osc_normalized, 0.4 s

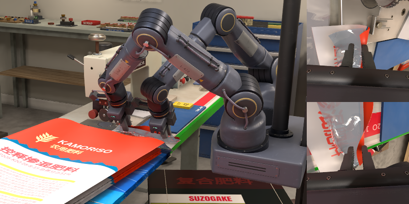R 333 99 22, 0 -54 -84, -1 -84 54, 16. L 484 104 36, 0 -52 -86, 0 -86 52, 16. Base. Camera -225 1556 586, 37 -89 -28, -92 -39 2

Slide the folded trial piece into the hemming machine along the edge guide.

[0.001, -0.003, 0.011, 0.001, -0.001, -0.001, 0.69, 0.000, 0.000, 0.017, 0.000, 0.000, 0.000, 0.70, 0.000, 0.000, 0.000]
